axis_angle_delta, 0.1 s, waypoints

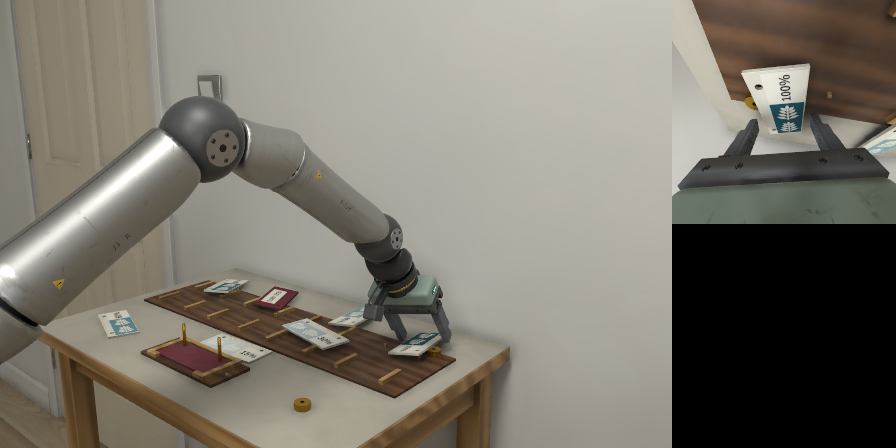R 769 -107 23, 50 -6 -86, -16 97 -17, 74. Base. Camera -134 -690 466, 74 64 -22, 65 -76 -1

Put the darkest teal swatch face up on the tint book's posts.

position: 0.0 0.0 0.1; rotation: -0.03 -0.01 1.00 0.4; gripper: 1.9
base: 0.0 0.0 0.0
